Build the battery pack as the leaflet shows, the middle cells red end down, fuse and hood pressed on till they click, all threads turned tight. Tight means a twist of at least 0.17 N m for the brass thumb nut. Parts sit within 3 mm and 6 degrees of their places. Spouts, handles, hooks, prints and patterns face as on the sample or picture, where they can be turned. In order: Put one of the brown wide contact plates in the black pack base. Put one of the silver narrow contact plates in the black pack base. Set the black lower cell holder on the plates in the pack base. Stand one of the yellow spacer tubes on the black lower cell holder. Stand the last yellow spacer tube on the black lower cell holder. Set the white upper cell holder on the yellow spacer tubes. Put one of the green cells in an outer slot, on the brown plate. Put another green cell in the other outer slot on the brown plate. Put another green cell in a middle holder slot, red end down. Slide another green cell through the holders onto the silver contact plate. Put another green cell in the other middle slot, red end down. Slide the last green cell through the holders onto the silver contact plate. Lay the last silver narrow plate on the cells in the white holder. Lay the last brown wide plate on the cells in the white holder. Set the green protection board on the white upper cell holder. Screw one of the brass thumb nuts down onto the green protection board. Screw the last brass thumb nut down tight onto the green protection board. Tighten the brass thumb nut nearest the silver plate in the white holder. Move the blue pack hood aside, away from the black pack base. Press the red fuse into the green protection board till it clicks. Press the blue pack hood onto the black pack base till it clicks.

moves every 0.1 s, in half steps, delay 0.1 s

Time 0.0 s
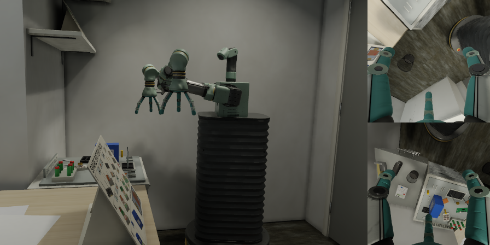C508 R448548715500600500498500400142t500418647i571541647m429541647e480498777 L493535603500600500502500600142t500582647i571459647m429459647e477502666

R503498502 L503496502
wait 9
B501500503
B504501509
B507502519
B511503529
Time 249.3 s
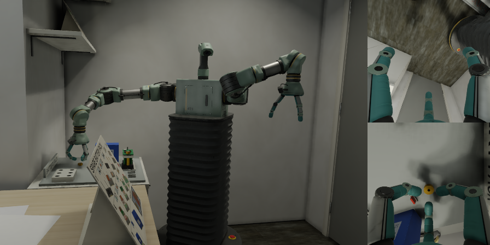C508 R365608644500600500425500566033t500476632i521512632m479512633e384526708 L615535582500600500407500536142t500582647i571459647m429459647e552502588

R503530502
R503528502t500505500i497498500m504498500
R503520502t500506500i496498500m504497500
Ri496498500m504497500
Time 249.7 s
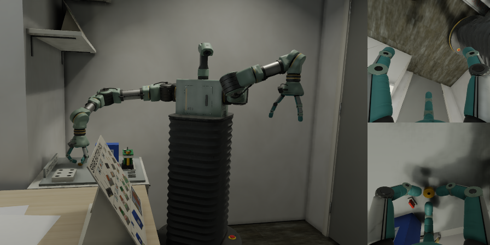C508 R365612644500600500425500566031t500477632i521512632m480512633e384527708 L615535582500600500407500536142t500582647i571459647m429459647e552502588

R502504501t500503500i496498500m504497500
Rt500500501i496498500m504498500
Rt500498500i499500500m501500500
Rt500502498i496498497m505498497
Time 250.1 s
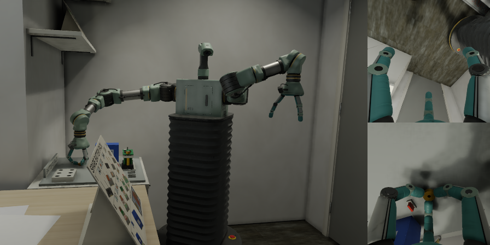C508 R365614644500600500425500566021t500481633i516509633m484509633e384528707 L616535582500600500407500536142t500582647i571459647m429459647e552502588

Rt500506495i492495494m509495493
Rt500508495i489494492m512494491
Rm510495493
Rt500506497
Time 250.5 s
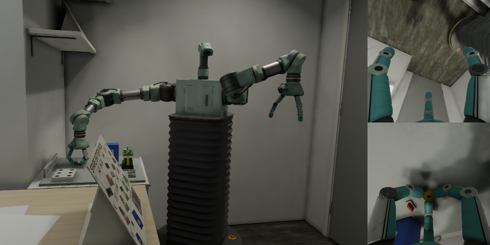C508 R365614644500600500425500566019t500482631i516509631m485508632e384528707 L615535582500600500407500536142t500582647i571459647m429459647e552502588

R503482502
R503458502
R506426502500496500500
R513396502500490500500
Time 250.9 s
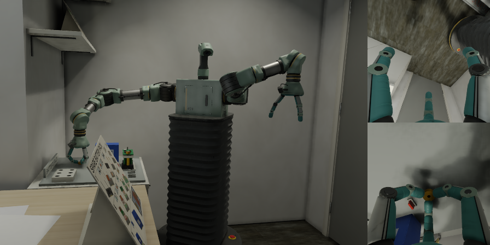C508 R365611644500600500425500566019t500482631i516509631m485508632e384528708 L615535582500600500407500536142t500582647i571459647m429459647e552502588

R530384507500476500500
R553390512500458500500
R578414518500436500500
R603440522500414500500
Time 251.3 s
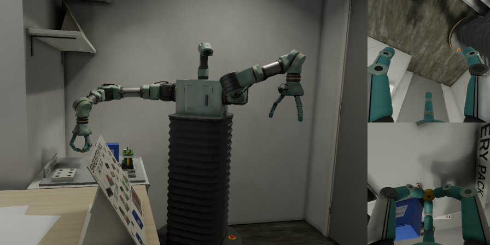C508 R370595645500600500416500555019t500482631i516509631m485508632e383521713 L615535582500600500407500536142t500582647i571459647m429459647e552502588

R620460527500400500500
R629472528502390501500
R632478531502388501500
R633478529500388500500e500486500 Le497504500
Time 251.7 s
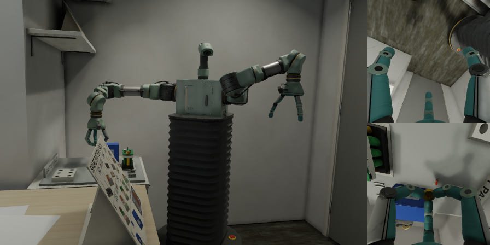C508 R388588649499600500400499504019t500482631i516509631m485508632e383518718 L615535582500600500407500536142t500582647i571459647m429459647e552502588

R633480529501388498500
R632480531501388498500
R626482529501392498500
R614486528501402498500
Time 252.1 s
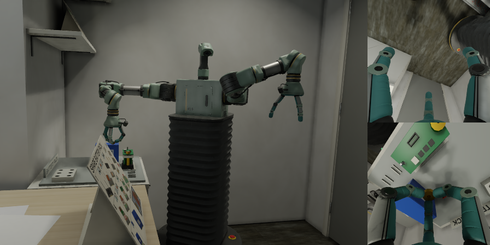C508 R408586653499600500416499445019t500482631i516509631m485508632e383516719 L616535582500600500407500536142t500582647i571459647m429459647e551502588

R595494523501420498500
R572506516501440498500
R547512510500460500500
R525514506
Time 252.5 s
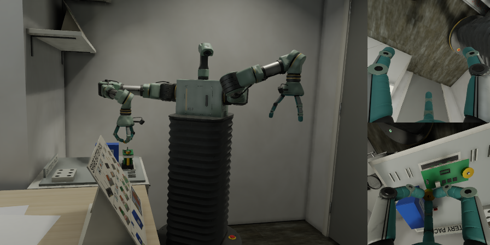C508 R423585656500600500448500415019t500482631i516509631m485508632e383516714 L616535582500600500407500536142t500582647i571459647m429459647e551502588

R512512504
R503508502
R502504501
hold
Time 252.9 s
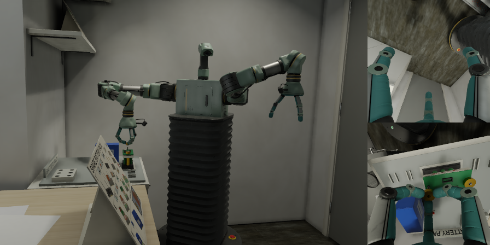C508 R425588657500600500453500412019t500482631i516509631m485508632e383516712 L616535582500600500407500536142t500582647i571459647m429459647e551502588

hold
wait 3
R502500501501500498500
R502502501502500494500
R502504501
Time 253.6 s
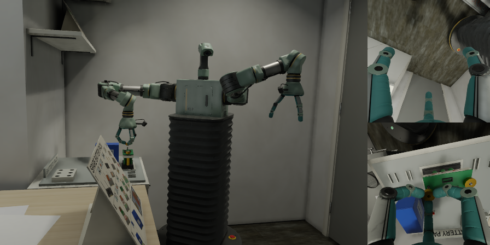C508 R425588657500600500453500412019t500482631i516509631m485508632e383517712 L616535582500600500407500536142t500582647i571459647m429459647e552502588

R502506501
R502506501i489496493m511496493
R502508501
R502510501
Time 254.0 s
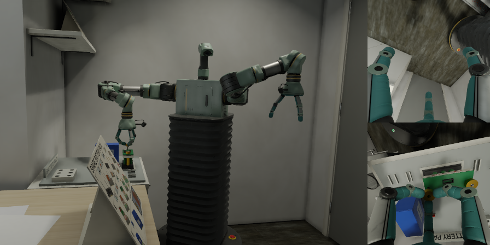C508 R425589657502600501453502412019t500482631i516509631m485508632e383517712 L616535582500600500407500536142t500582647i571459647m429459647e552502588

R502512501
R502512501
R502496501
hold
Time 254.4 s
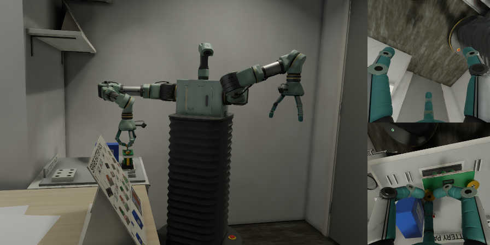C508 R425590656502600500453501412019t500483631i516509631m486509631e383518712 L616535582500600500407500536142t500582647i571459647m429459647e551502588

R500494503
hold
hold
hold
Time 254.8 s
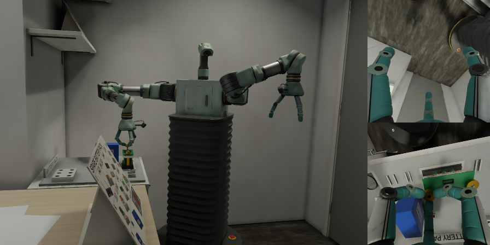C508 R425590657502600501453502412019t500483631i516509631m486509632e383518712 L615535582500600500407500536142t500582647i571459647m429459647e551502588

R500498503
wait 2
R500498500
R501498498
R504498498
R506498499
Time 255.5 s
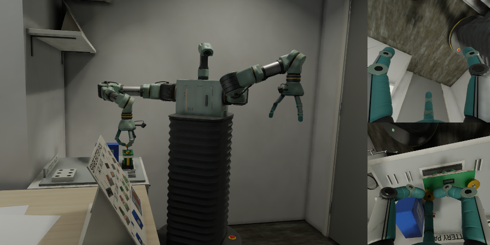C508 R425590657502600501453502412019t500483631i516509631m486509632e383518712 L616535582500600500407500536142t500582647i571459647m429459647e551502588

R506498502
hold
R504496505
R502496504
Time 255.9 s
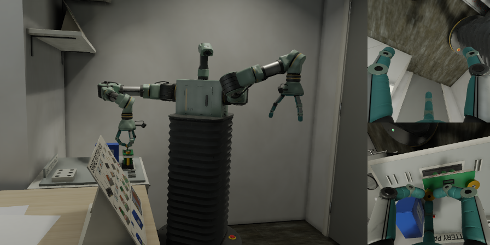C508 R425590657502600501453502412019t500483631i515509631m485509632e383518712 L615535582500600500407500536142t500582647i571459647m429459647e551502588

hold
R499498502
hold
R500498500
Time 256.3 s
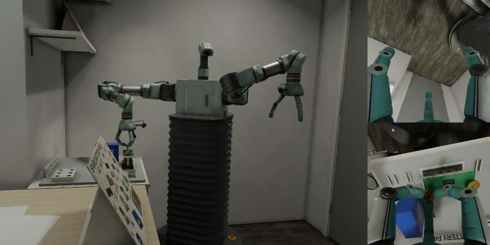C508 R425590657502600501453502412019t500483631i515509631m485509632e383518712 L616535582500600500407500536142t500582647i571459647m429459647e552502588

hold
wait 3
R503500502
R503506502
R503510502i488496492m510494493
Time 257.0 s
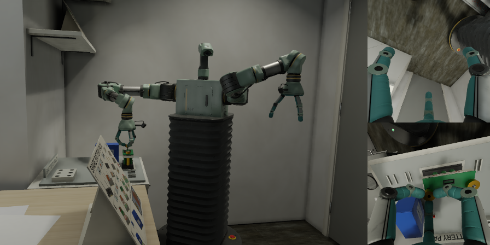C508 R425590657502600501453502412019t500483631i515509631m485509632e383518712 L616535582500600500407500536142t500582647i571459647m429459647e552502588

R502510501
R500508500
R500506500
R502504501
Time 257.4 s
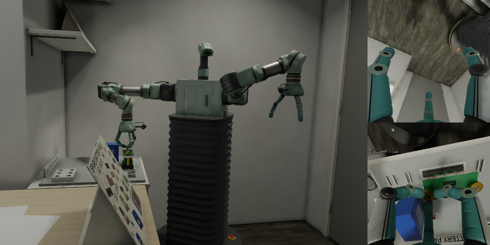C508 R425592657502600501453502412019t500483631i515510631m485508632e383519712 L616535582500600500407500536142t500582647i571459647m429459647e552502588

hold
hold
R502498501500546503500t500507496i488494492m514494491
R502498501499592504500t500512493i483491487m519491486
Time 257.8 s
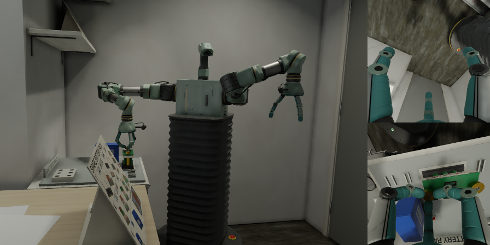C508 R425593657502600501453502412019t500482631i515510631m485508632e383519712 L616535582500600500407500536142t500582647i571459647m429459647e551502588

R502498501501634506500t500512492i482490486m519491485
R502498501499648504500
R502498501500654503500
R500498503499654502500t500511493i483490487
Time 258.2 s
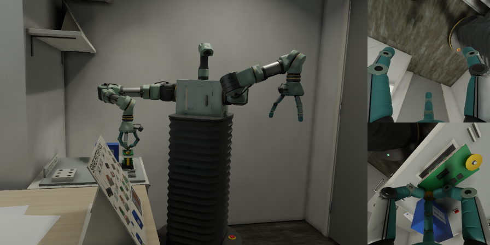C508 R425593657500600500408500460019t500483631i515510631m485508632e383521712 L616535582500600500407500536142t500582647i571459647m429459647e551502588

R500498503500654500500m519491486
R500498503500654500500e500508500
R500498503500654500500
R502500504500656500500i483491487m518492486
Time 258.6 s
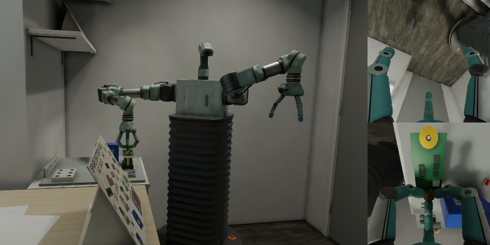C508 R425593657500600500409500541019t500482631i515510631m485508632e383523712 L616535582500600500407500536142t500582647i571459647m429459647e552502588

R502500504499656502500i484491488
R502500504500654500500t500510494i484492489m517492487
R502500504500654500500
R503500502500654500500m516493488
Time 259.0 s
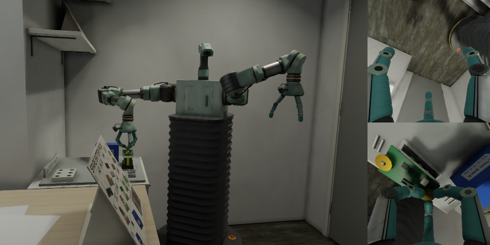C508 R425593657500600500470500595019t500483631i515510631m485508632e383525713 L616535582500600500407500536142t500582647i571459647m429459647e552502588

R503500502500654500500i485492489
R503500502500654500500
R503500502500654500500
R503500502500654500500
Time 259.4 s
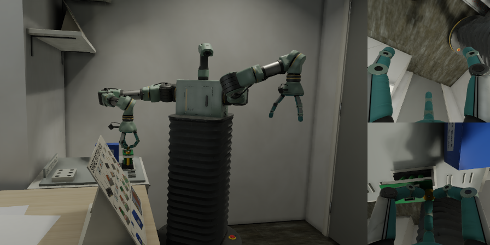C508 R425593657500600500551500586019t500482631i515510631m485508632e384528713 L616535582500600500407500536142t500582647i571459647m429459647e552502588

R503500502500654500500e502514497
R504500501500654500500
R504500501500654500500
R504500501500654500500
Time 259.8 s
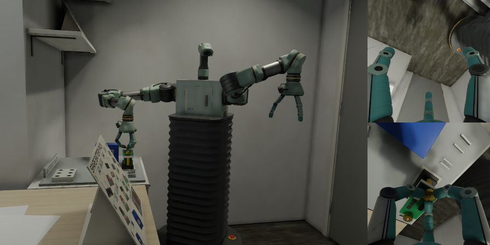C508 R425593657500600500598500520019t500482631i515509631m485508632e384530714 L615535582500600500407500536142t500582647i571459647m429459647e551502588

R504500501500654500500
R503500500500654500500
R503500500500654500500
R503500500500640500500t500507496i489494493m513495491
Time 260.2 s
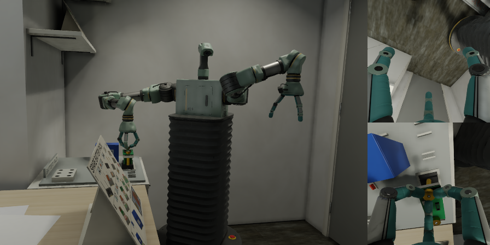C508 R425593657500600500580500440019t500482631i515509631m485508632e384534714 L615535582500600500407500536142t500582647i571459647m429459647e551502588

R504500501500560500500t500502499i496498498m505498498
R504500501500468500500t500499500i501500500m499500500e498494496
R504500501500392500500t500498500i502501500m498501500
R504498501500356500500t500498500m498502500
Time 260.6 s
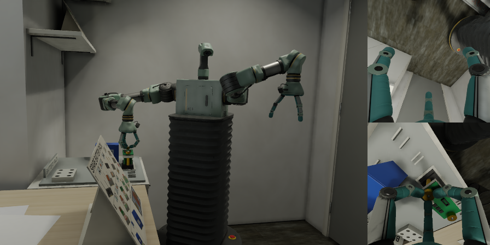C508 R425593657500600500559500419020t500481632i515509631m484507633e385536714 L616535582500600500407500536142t500582647i571459647m429459647e551502588

R504498501500344500500i502501500
R503496502500342500500i500501500
R503496502500342500500
R502496501500342500500
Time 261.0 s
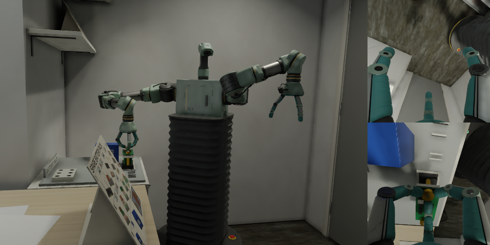C508 R425593657500600500599500490024t500479632i517511631m483509633e384532713 L616535582500600500407500536142t500582647i571459647m429459647e552502588

R500498503500342500500
R500498503500342500500i500499500
R502498504500342500500e497480498
R500496503500342500500
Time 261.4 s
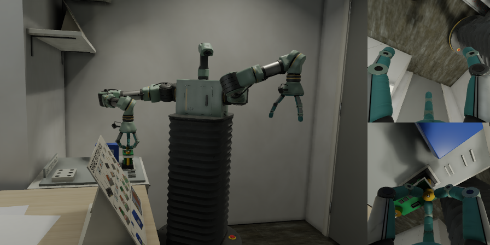C508 R425593657500600500573500568024t500479632i517511631m483509633e384530713 L616535582500600500407500536142t500582647i571459647m429459647e551502588

R500496503500342500500m499501500
R500498503500342500500i501500501
R500498503500342500500
R500498500500342500500
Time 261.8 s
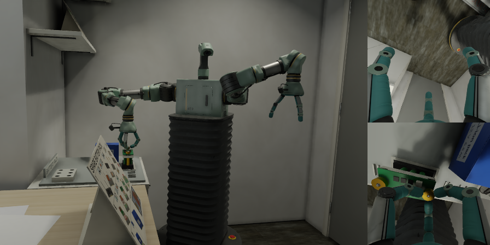C508 R425593657500600500496500600025t500479632i517510632m482510633e384527713 L616535582500600500407500536142t500582647i571459647m429459647e551502588

R500496500500342500500t500499501
R500496500500342500500e499480492
R502498501500342500500
R500496500500342500500
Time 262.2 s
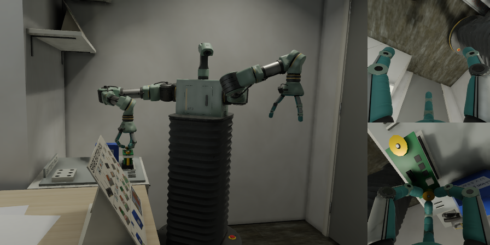C508 R425593657500600500422500562026t500479632i518510632m482510633e383525713 L616535582500600500407500536142t500582647i571459647m429459647e551502588

R500498500500342500500i501500501
R500496500500342500500
R503498500500342500500
R503496500500342500500
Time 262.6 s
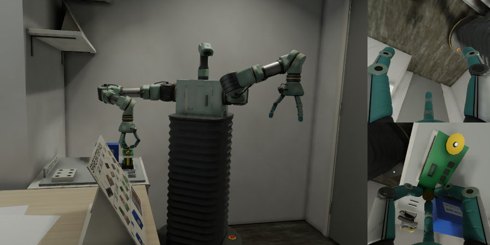C508 R425593657500600500402500481026t500479633i518510633m482510633e383522712 L616535582500600500407500536142t500582647i571459647m429459647e551502588

R503498500500342500500e500482487
R503496500500344500500
R502498501500344500500
R502496501500350500500
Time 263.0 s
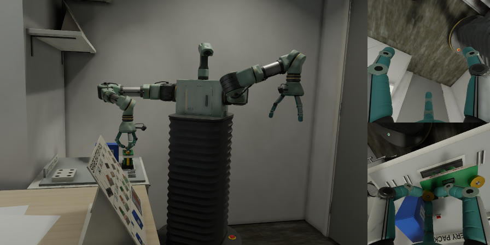C508 R425593656500600500450500414026t500479633i518510633m482510633e383519711 L616535582500600500407500536142t500582647i571459647m429459647e551502588

R502498501500390500500
R502498501500436500500
hold
hold
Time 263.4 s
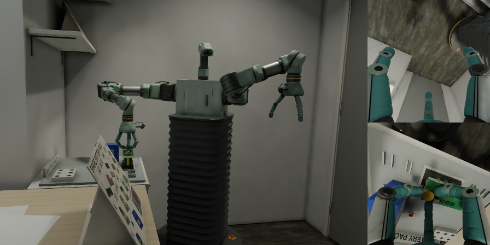C508 R425593657500600500505500400026t500479633i518510633m482510633e383518711 L616535582500600500407500536142t500582647i571459647m429459647e551502588

hold
hold
R502496501499548502500t500501500i499500500m501500500
R502496501499596502500t500507496i490495494m509495494
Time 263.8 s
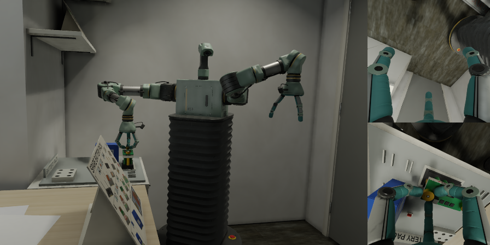C508 R425593656500600500504500400026t500479633i518510633m482510633e383518711 L616535582500600500407500536142t500582647i571459647m429459647e551502588

R500496503500636500500t500503500i497498500m503498500
R500498503500652500500t500506497i493496496m507496496e500512500
R500498503500656500500t500504498i497498498m504498498
R500500503500658500500t500502499i498500499m501499499
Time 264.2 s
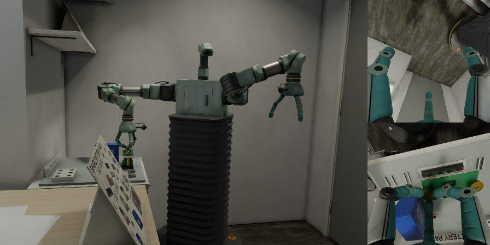C508 R425593657500600500433500425019t500481632i515508631m485509631e383520711 L616535582500600500407500536142t500582647i571459647m429459647e551502588

R500500503500658500500m501498499
R500500503500658500500t500501499
R502500504500658500500
R502500504500658500500
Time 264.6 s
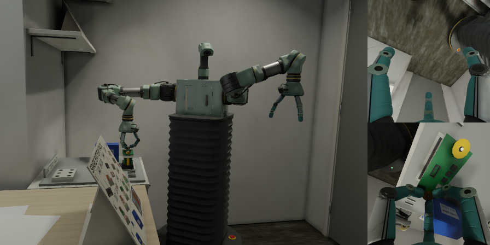C508 R425593657500600500400500491019t500481632i515508631m485509631e383521712 L616535582500600500407500536142t500582647i571459647m429459647e551502588

R502500504500658500500
R503500502500658500500e500514500
R503500502500658500500
R503498502500658500500i498499499
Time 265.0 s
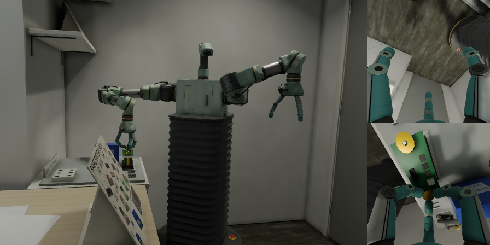C508 R425593657500600500436500577019t500481631i515508631m485509631e383525713 L616535582500600500407500536142t500582647i571459647m429459647e551502588

R505500504500658500500
R505500504500658500500
R506500502500658500500
R504500501500658500500i497500498m500498500e502514494
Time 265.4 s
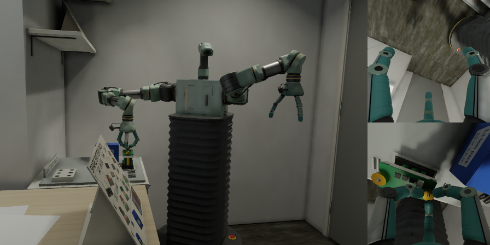C508 R425593657500600500505500600019t500481631i515508631m485509631e384527713 L616535582500600500407500536142t500582647i571459647m429459647e551502588

R504500501500658500500
R504500501500658500500i496500498
R504498501500658500500
R503498500500658500500
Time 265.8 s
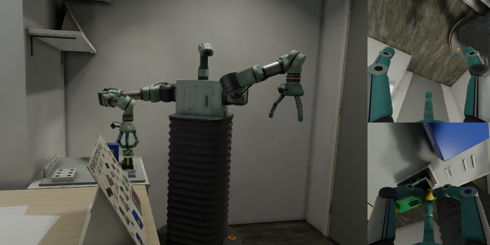C508 R425593657500600500579500561019t500481631i515508631m485508631e384529714 L616535582500600500407500536142t500582647i571459647m429459647e551502588

R503498500500658500500
R503500500500658500500i497500499
R503500500500658500500
R503500500500658500500e504518495
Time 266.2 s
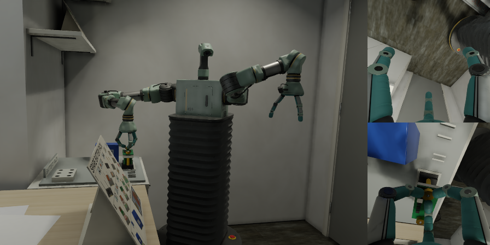C508 R425593657500600500598500480019t500481631i515508631m485508631e384532714 L616535582500600500407500536142t500582647i571459647m429459647e551502588

R501500498500658500500
R500500500500642500500t500501500i498500499m501500500
R502500501500562500500i499500500
R502500501500470500500t500499500i501500500m499500500
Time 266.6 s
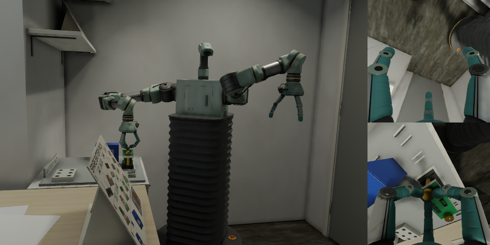C508 R425593657500600500552500415019t500481631i515508631m485508631e385535714 L616535582500600500407500536142t500582647i571459647m429459647e551502588

R502500501500392500500t500498500i502501500m498501500
R502500501500356500500
R503498502500344500500i501501500
R503496502500342500500i501501500
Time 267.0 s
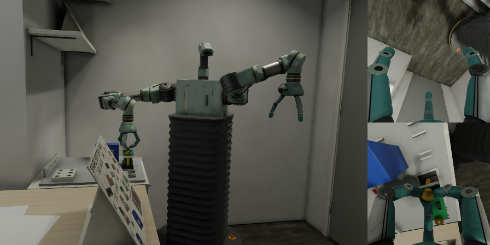C508 R425593657500600500586500449023t500479631i516509631m483509631e385534714 L616535582500600500407500536142t500582647i571459647m429459647e551502588

R502496504500342500500
R500496503500342500500
R500498503500342500500e498478493
R500498503500342500500t500500501i501500501m499501501
